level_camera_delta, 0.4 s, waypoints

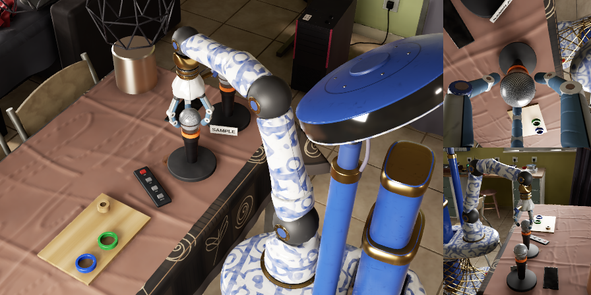R -90 1174 1388, 0 100 1, 14 1 -99, 67, tips 0 -41 146, 36 21 147, -35 21 146. Base. Camera 2109, 0 68 73, 100 0 0

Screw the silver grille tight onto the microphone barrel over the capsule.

R500499500500502500491t500504500i496497500m504498500 B500500500
